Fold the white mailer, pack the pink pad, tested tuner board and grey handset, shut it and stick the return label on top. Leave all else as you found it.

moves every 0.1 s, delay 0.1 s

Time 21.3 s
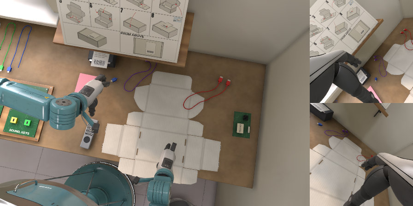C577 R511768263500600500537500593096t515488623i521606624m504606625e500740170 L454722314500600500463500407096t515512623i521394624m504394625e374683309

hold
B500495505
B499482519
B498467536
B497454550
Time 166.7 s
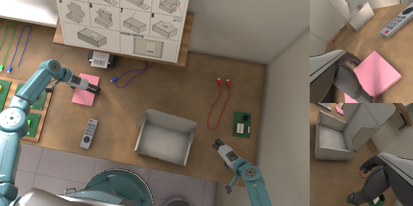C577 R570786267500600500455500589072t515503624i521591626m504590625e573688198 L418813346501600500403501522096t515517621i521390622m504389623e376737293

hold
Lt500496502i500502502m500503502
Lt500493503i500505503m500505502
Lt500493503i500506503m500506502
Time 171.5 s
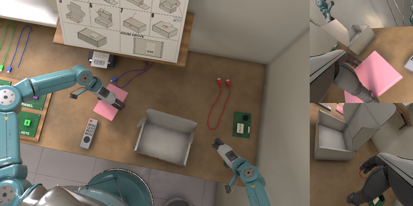C577 R570786268500600500455500589072t515503624i521591626m504590625e575691195 L452799327500600500413500548096t515509624i521398625m504398626e376721309

R493500512500497500500 B500500487
R495500510500498500500 B500500490
R495500508500498500500 B500500492
R496500506 B500500494
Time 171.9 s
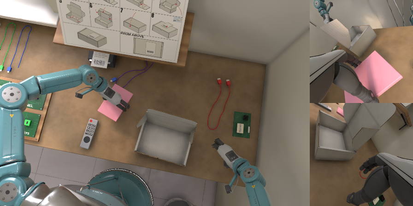C577 R569786268500600500455500589072t515503624i521591626m504590625e574691194 L456799327500600500414500552096t515509624i521398625m504398626e381721312

B500500496
hold
hold
R500500500 L502496491500497500500
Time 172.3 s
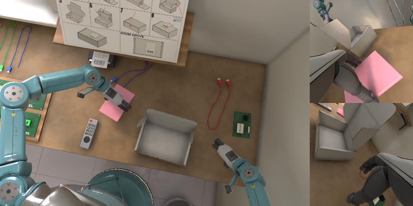C577 R569786268500600500455500589072t515503624i521591626m504590625e574691194 L458799327500600500415500552096t515509624i521398625m504398626e382721313

L504492480500493500500
L507486466500489500500
L510482455500486500500e492469499
L511484451500486500500
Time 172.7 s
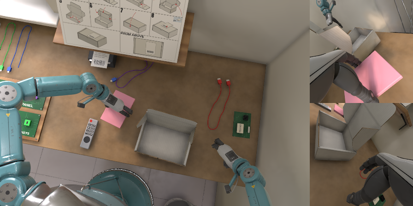C577 R569786268500600500455500589072t515503624i521591626m504590625e574691194 L460795316500600500409500542096t515509624i521398625m504398626e379717312

L511489453500488500500
L510492457500490500500
L508495465499493500500e528466498
L507497470498495500500e512493500
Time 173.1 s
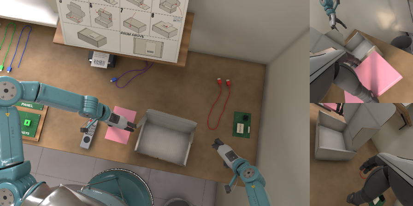C577 R569786268500600500455500589072t515503624i521591626m504590625e574691194 L464790298500600501404499527096t515509624i521398625m504398626e385699312

L507499474498495500500
L507498476500495499500
L512499473500492500500
L524498467500485500500
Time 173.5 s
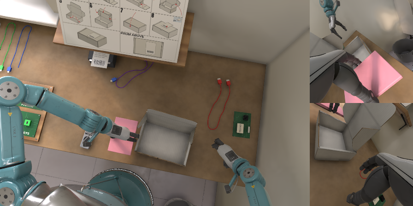C577 R569786268500600500455500589072t515503624i521591626m504590625e574691194 L467790286500600500402500520096t515509624i521398625m504398626e387702313

L537498465500477500500
L546498469500470499500
L549498477500466499500
L548499487500463499500e567526484
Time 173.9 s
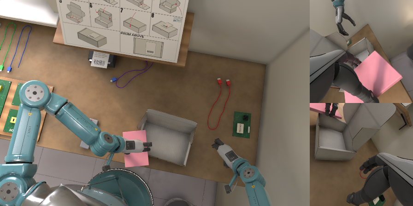C577 R569786268500600500455500589072t515503624i521591626m504590625e574691194 L484789273499600500401499485096t515509624i521398625m504398626e400719314

L545500496500462500500e562519479
L540500502501462500500e555515476
L535501508501464500500e547513475
L529503514501465500500e538512476
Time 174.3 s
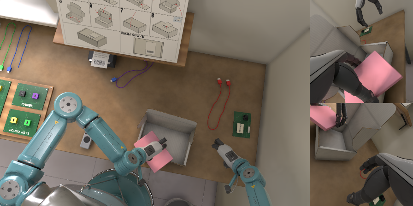C577 R569786268500600500455500589072t515503624i521591626m504590625e574691194 L502788272500600499424500435096t515509624i521398625m504398626e426729306

L523505518500467500500e528520477
L518510519501471500500e519529477
L513518518501476500500e512530478
L508527514501484500500e506525483
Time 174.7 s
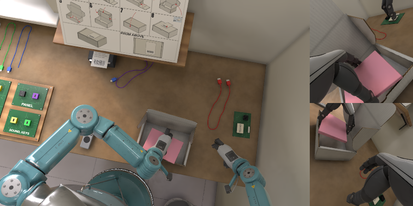C577 R569786268500600500455500589072t515503624i521591626m504590625e574691194 L511791279500600499460499408096t515509624i521398625m504398626e439737296

L503532510500492500500e499526486
L501534505500497500500e496526488
L500530502e494525488
L500525500e495521489
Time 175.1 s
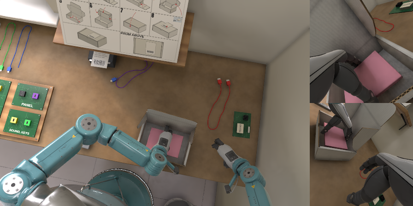C577 R569786268500600500455500589072t515503624i521591626m504590625e574691194 L513805282500600499472499404096t515509624i521398625m504398626e439748290

L500519500
L500513500
L500507500t499487503m501505501
L500503500
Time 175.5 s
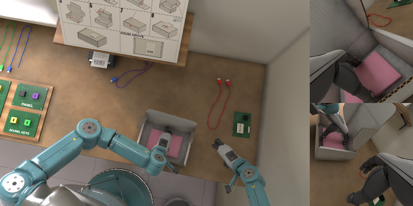C577 R569786268500600500455500589072t515503624i521591626m504590625e574691194 L513812282500600500471500404096t515509624i521398625m504398626e438754286

L500501500
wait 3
R503498500502501499500
R510494499505503498500
R517490497508505496500
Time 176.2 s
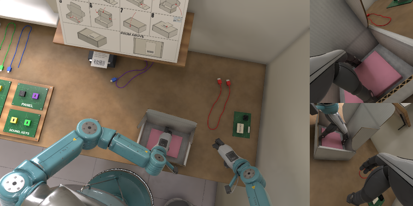C577 R570785268501600502456499590072t515503624i521591626m504590625e574691194 L513812282500600499471499404096t515509624i521398625m504398626e438755286

R523488495511507494500e502501473
R528485493515510492500e501502466
R531484491516512491500e500506459
R530485489517514491500e500516456
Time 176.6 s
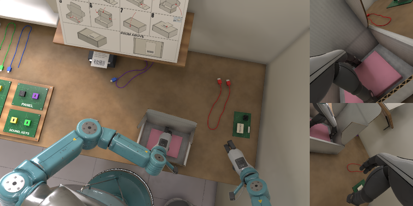C577 R581779266512597519467486593072t515503624i521591626m504590625e575692182 L513812282500600499471499404096t515509624i521398625m504398626e438755286

R526488489517515491500 Lt501487503i499508501m500505500
R519492489515516491500
R511497492512515493500e495538464
R501501497510514495500e495544471
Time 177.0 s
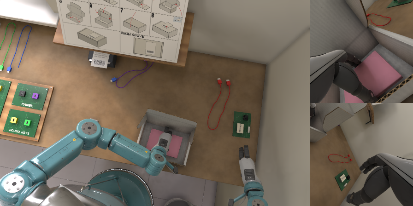C577 R592775262530588536485467593072t515503624i521591626m504590625e575701163 L513812282500600499471499404096t515509624i521398625m504398626e438755286

R491506502508512497500
R482506507505509498500
R475506512503505499500e494547497
R469504517
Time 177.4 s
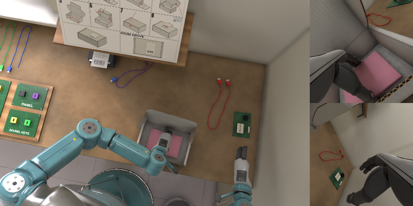C577 R587776264539583539498458591072t515503624i521591626m504590625e572720154 L513812282500600499471499404096t515509624i521398625m504398625e438755286

R468503517
R471501516499499500500
R476499513499498500500
R483499508
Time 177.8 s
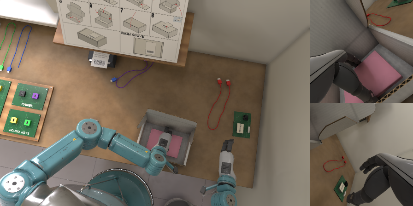C577 R575777271539583539497458591072t515503624i521591626m504590625e570736158 L513812282500600499471499404096t515509624i521398625m504398625e438755286

R491499504500499501500
R498500501500499501500
hold
hold
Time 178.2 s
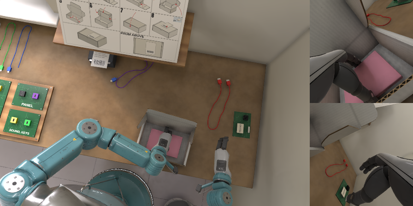C577 R571777272538584540496459591072t515503624i521591626m504590625e570740160 L513812282500600499471499404096t515509624i521398625m504398625e438755286

hold
hold
R503502502499500501500 Lt500490503i500506502m500504501
R505503505498501502500 Lt500496501i500502501m500501500
R507505507497501503500 L500499500t500501500i500499500m500499500
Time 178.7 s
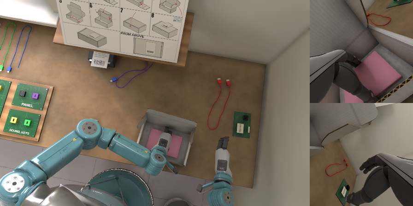C577 R572778273537584539497459591072t515503624i521591626m504590625e570739160 L513812282500600499471499404096t515510624i521398625m504398626e438755286

R508506508496501504500 L500495500m500499500
R511507511495501505500 L500487500t500501500i500498500m500498500
R514509514494501506500 L500479500t500502500i500498500m500498500
R517511516493501507500 L500472500m500498500
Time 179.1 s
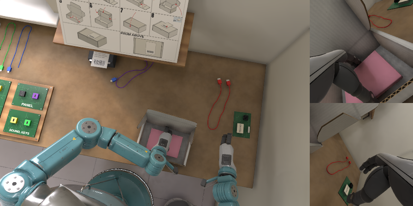C577 R576781277532589533501465594072t515503624i521591626m504590625e571741165 L513808282500600500471500404096t515511623i521395624m504396626e438754287

R518512517493501508500 L500468500t500501500i500499500m500499500
R518513518492502508500 L499473499500502500500t500499500
R519513519492502508500 L496481496500505500500e498490509
R518513519492502508500 L492482493500512500500i500501500
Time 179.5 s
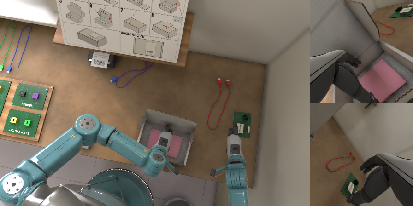C577 R583786284522595522506477597072t515503624i521591626m504590625e572744176 L512797282500600500469500405096t515512623i521394624m504395626e438750289

R518512518493502508500 L487480490499519499500i500501500
R517512516493501508500 L481484488498528498500
R517512516494501507500 L476489489498534497500e460491528
R516512514495501505500 L470494492497537497500e450489529
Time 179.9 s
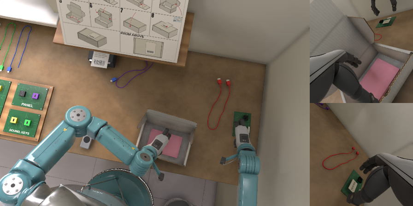C577 R590792291510599511510488599072t515503624i521591626m504590625e571746189 L506790277502600498440500420096t515511623i521395624m504395626e431747297

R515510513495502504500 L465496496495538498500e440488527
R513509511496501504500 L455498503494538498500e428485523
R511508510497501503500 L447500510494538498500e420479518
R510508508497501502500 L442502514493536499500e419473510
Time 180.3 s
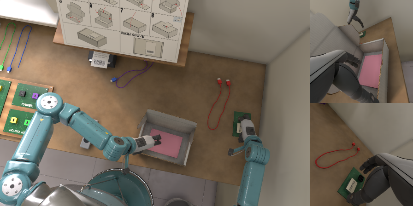C577 R596796296503600504512496599072t515503624i521591626m504590625e569746201 L490788276503600491407499463096t515511623i521395624m504395626e406741308

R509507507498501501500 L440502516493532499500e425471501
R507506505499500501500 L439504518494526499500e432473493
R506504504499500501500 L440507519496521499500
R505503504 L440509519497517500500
